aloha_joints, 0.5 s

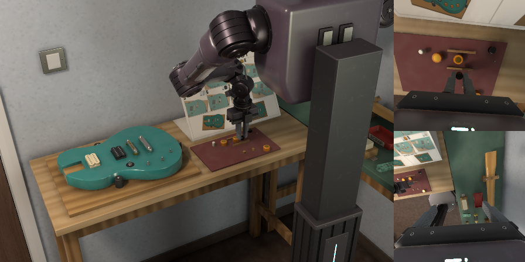R joints -12 120 15 124 -73 25 135, 378 -348 408, 0 0 -100, 0 -100 0, 110. L joints 45 13 -77 71 -72 -41 140, 415 16 53, 1 0 -100, 8 -100 0, 17. Torso joints 923. Base. Camera -990 732 1045, 80 -30 -52, -37 -93 -3
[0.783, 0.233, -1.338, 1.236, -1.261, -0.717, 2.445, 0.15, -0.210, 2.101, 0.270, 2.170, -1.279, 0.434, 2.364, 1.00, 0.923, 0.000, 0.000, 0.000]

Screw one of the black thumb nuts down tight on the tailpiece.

[0.870, 0.504, -1.314, 1.425, -1.340, -0.579, 2.425, 0.00, -0.210, 2.098, 0.266, 2.170, -1.278, 0.431, 2.362, 1.00, 0.924, 0.000, 0.000, 0.000]
